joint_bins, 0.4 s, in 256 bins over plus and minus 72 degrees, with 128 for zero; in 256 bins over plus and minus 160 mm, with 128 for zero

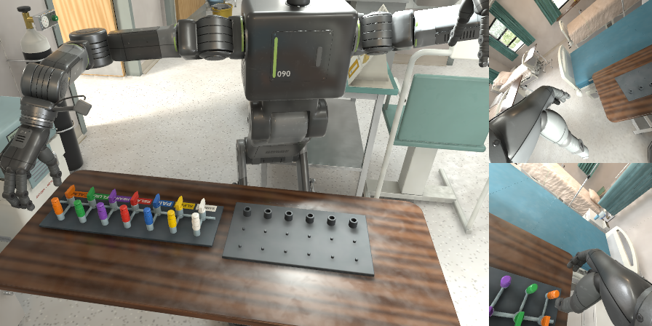R joints 124 99 -116 99 -111 63 -150, 402 -599 972, 0 0 -100, 90 -44 0, 65, tips 17 5 125, 24 84 126, 6 84 125, -10 40 66, -22 39 60. L joints 120 65 -64 121 95 -107 56, 352 267 1227, 0 0 -100, -100 0 0, 96, tips 15 12 123, 21 -106 124, 4 -106 125, -13 -107 122, -28 -104 102. Torso joints 284. Base. Camera 1052 -239 1476, -82 8 -57, 9 100 0

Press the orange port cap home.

135 142 146 148 129 154 125 161 127 129 128 128 128 128 128 128 128 128 128 128 128 128 128 128 128 128 128 128 128 128 255 128 128 128 128 128 128 128 128 128 128 128 128 128 128 128 127 128 128 128
